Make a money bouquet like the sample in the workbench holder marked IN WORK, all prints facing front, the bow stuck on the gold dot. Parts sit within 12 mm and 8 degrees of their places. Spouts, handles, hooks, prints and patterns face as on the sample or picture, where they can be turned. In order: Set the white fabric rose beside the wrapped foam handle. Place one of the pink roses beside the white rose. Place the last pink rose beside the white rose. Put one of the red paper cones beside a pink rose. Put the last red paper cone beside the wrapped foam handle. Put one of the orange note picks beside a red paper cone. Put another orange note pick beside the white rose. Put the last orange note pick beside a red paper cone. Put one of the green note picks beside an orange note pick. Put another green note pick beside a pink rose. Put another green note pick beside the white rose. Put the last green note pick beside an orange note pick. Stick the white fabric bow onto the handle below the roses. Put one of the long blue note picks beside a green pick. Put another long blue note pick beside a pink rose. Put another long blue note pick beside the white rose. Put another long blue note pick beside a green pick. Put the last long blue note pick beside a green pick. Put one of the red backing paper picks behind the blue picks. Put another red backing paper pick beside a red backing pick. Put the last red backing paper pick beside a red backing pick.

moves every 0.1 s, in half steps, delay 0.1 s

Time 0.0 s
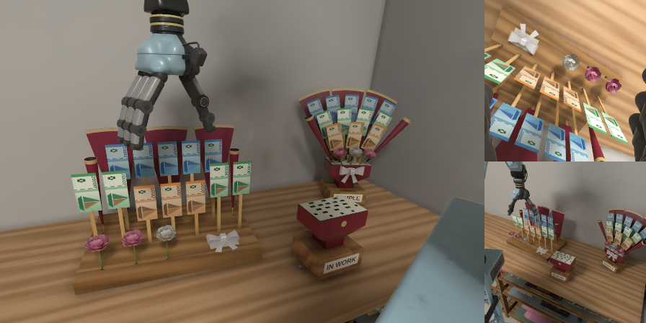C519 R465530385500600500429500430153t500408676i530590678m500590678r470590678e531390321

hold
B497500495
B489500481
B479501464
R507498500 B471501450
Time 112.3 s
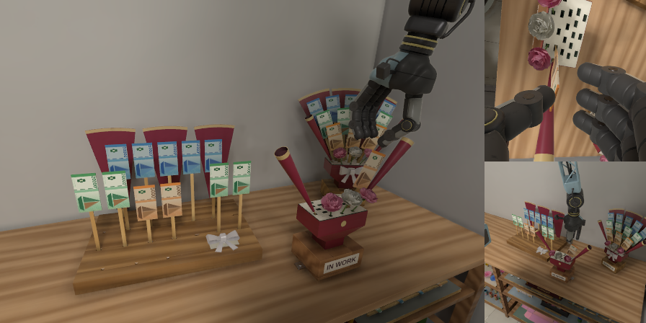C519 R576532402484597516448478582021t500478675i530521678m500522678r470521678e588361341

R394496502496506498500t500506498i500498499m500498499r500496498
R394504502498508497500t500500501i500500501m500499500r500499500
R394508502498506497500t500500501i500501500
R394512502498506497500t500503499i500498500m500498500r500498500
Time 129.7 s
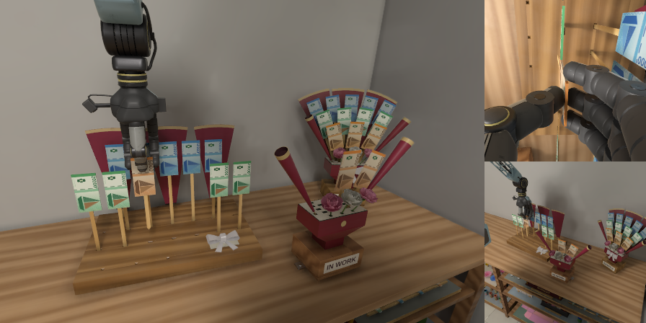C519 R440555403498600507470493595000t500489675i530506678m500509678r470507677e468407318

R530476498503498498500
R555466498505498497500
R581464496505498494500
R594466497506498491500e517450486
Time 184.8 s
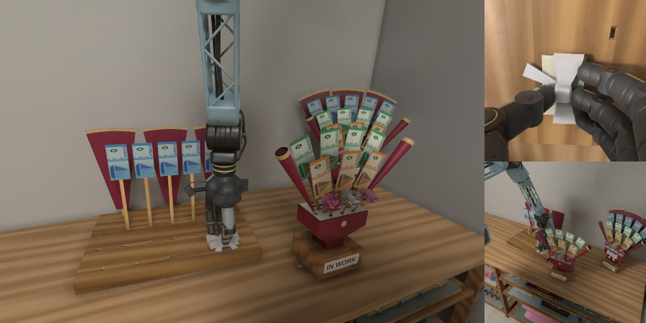C519 R489607408500600499471500596016t500477676i530521678m500516678r470524678e496436355

R500482500
R500468500e494472492
R500458500e496462491
R500470500e498474494
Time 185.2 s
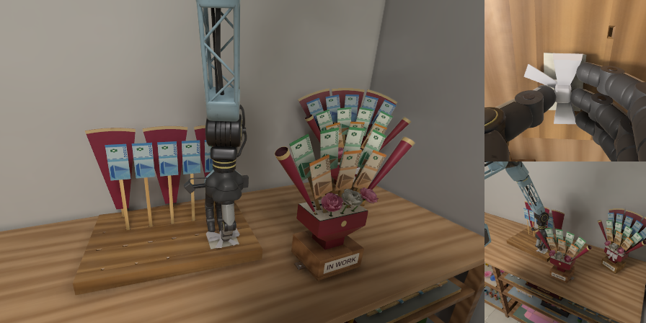C519 R489603408499600499470500596015t500478675i530520678m500515678r470524677e495432354

R501490502500500500500e498492497
hold
hold
R502498472504498499500
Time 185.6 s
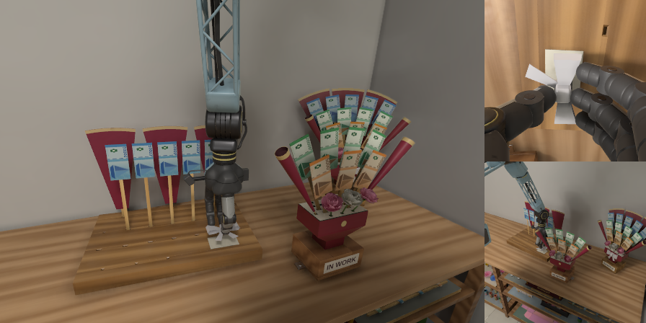C519 R489600408499600500471500596015t500478675i530520678m500515678r470524677e495429353

R505494445508496501500
R510492421515494504500
R519490410519494506500
R525490418517496507500
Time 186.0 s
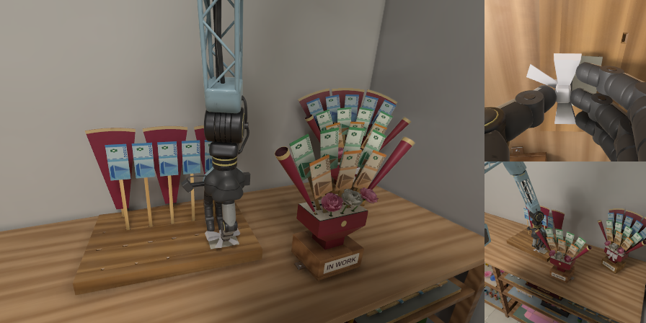C519 R490599398498600506468493594014t500478675i530519678m500515678r470524677e498421353

R527490439515496507500e609476552
R528494450512496506500e613492552
R528492453512498506500e610504547
R532492455513498508500e609510542
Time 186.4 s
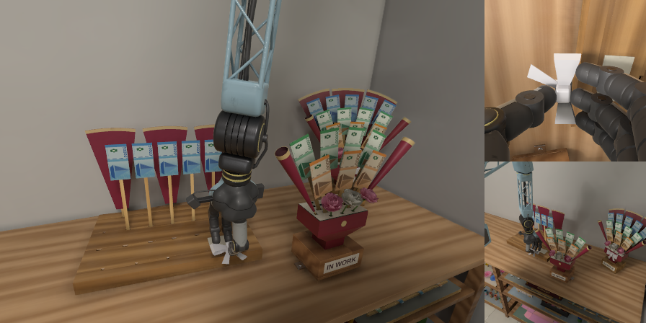C519 R496597383493598519465480592014t500478675i530519677m500515678r470524677e520415364

R540492459514498510500r500499500
R545492460515498511500
R548492461517498513500
R556492462518498514500t500504499r500499500
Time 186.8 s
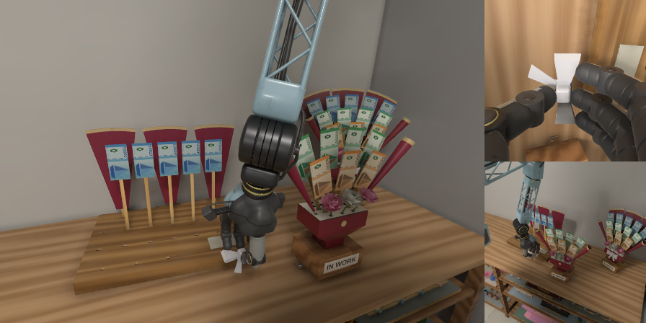C519 R504595374487595529466468588014t500478675i530519677m500515678r470523677e542418372

R569490465519498516500
R577490467520498518500m500496499
R585490471522498521500i500498500r500499500e651564505
R590490475525500521500e654570495
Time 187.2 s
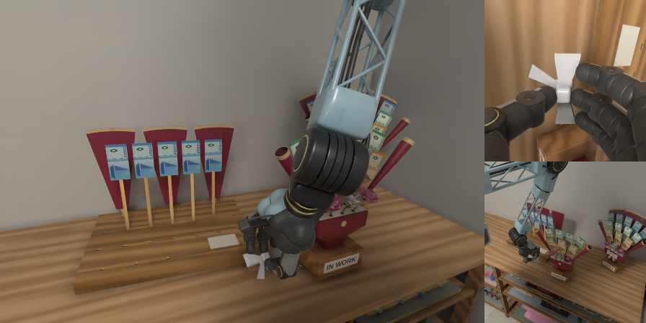C519 R518592367476588542469452582013t500479675i530519677m500515678r470523677e568427376

R592490481528500522500e649572484
R591492486531500519500e637576475
R587492492534500517500
R581492496534502517500
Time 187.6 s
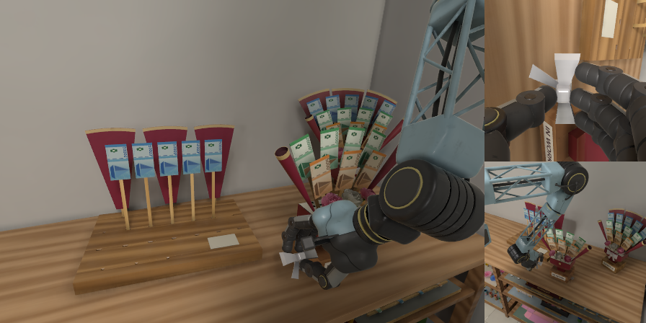C519 R537588364464572559478432570013t500479675i530519678m500515678r470523677e599441373

R574494501535502514500
R571496506535504512500
R565498512537504510500
R559498514537504510500
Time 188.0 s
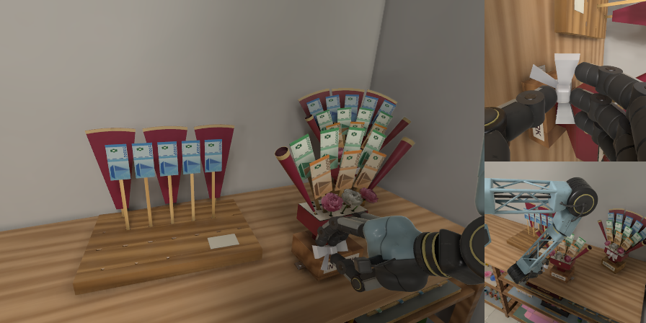C519 R553585365459551576488415550013t500479675i530518678m500515678r470523677e619455367

R556498516537504510500
R553498519536504509500e543564464
R545500522535504507500e553562454
R539500524533506506500e565560443
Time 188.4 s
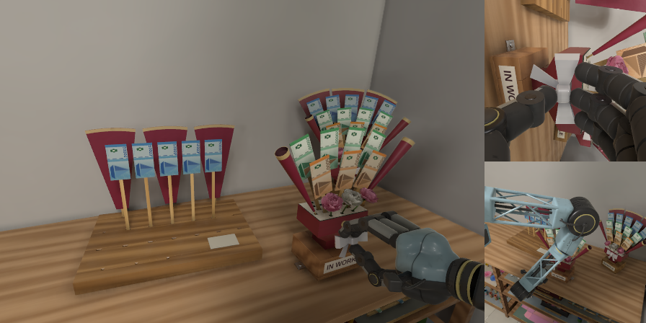C519 R565583369458525587496403526012t500479675i530518678m500515678r470523677e630468359

R531500519528506505500e556552448
R523500515520504503500t500504499i500498499m500496499r500499500e541534461
R511500509511502502500e523520476
hold
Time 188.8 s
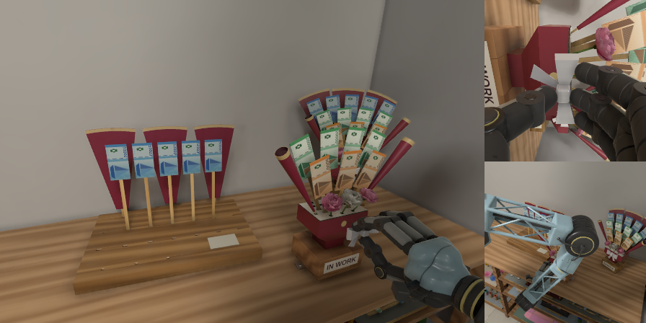C519 R572582373461505592501400506012t500479675i530518678m500514678r470523677e641478349

hold
Rr500499500
hold
R497508510
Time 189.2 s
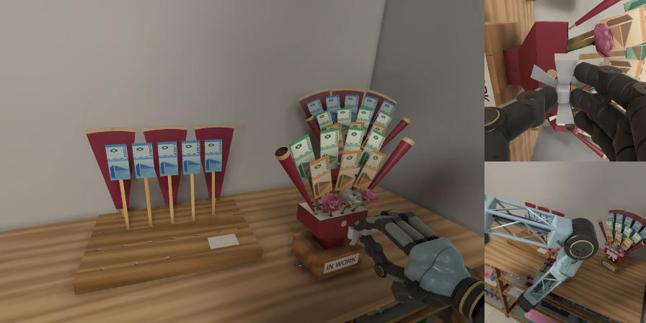C519 R572582374461503592501400504012t500479675i530518677m500514678r470522678e642479348

R492516523500500503500
R486518535
R484518539
R486512535
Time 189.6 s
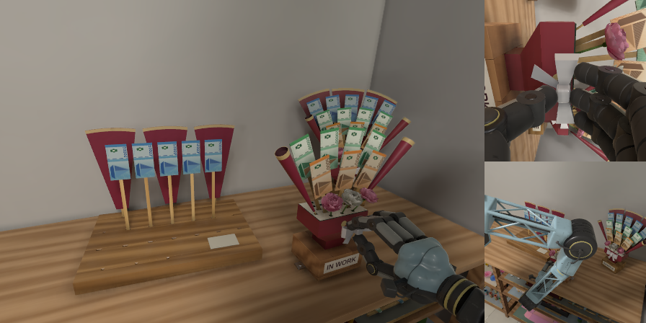C519 R570585379461502592502400504012t500479675i530518677m500514678r470522678e640481349

R488506528
R491500521498500501500
R493500515
R495500511
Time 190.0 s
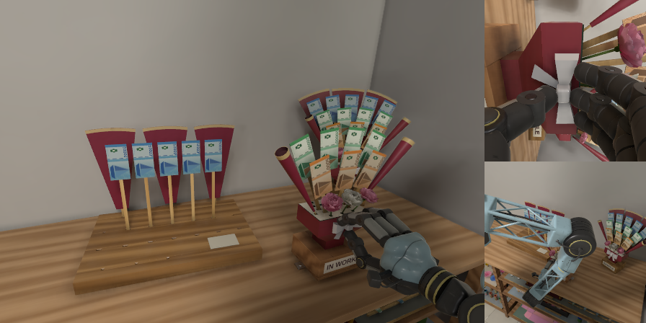C519 R568586385461503592503400504012t500479675i530518677m500514678r470522678e638481350

R495500511
R496500508
R496500508
hold
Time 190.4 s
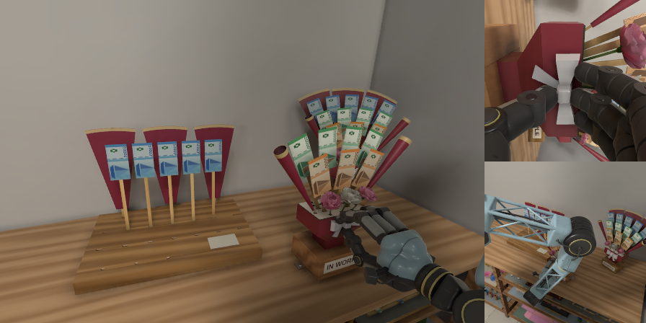C519 R567586387461503592503400504011t500480675i530518677m500515678r470522678e637481351

hold
Ri500498500r500499500
R498502504t500501500i500499500m500498500
R500504503t500499500i500501500m500501500r500501500
hold
R500504500t500499500i500501500r500501500
Rt500498500i500501500m500501500r500501500
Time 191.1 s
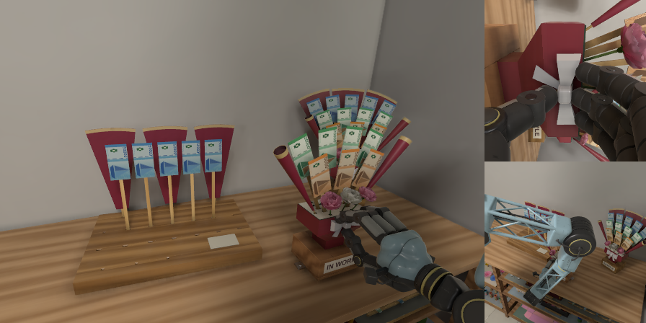C519 R567587387461503592503400504014t500479675i530519677m500516678r470523678e637481351

R502502496t500497500i500502500m500502500r500503500
R502502496t500494500i500506500m500507500r500507500
R500502497t500491500i500511500m500514499r500510500
Ri500508500m500511499r500506500
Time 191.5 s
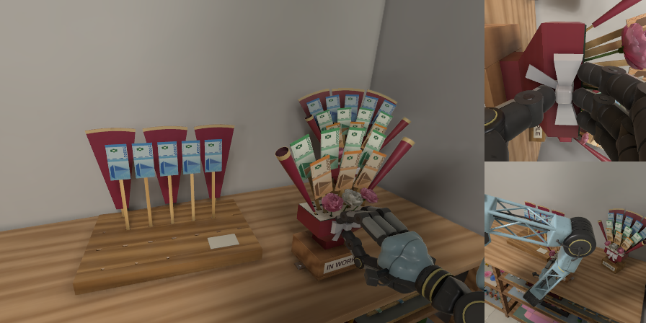C519 R567587386461503592503400504020t500476675i530522678m500519678r470527678e637481351

Ri500504500m500506500r500502500
Rr500499500
R500500497t500496500i500502500m500503500r500501500
R505500489t500493500i500505500m500506500r500504500
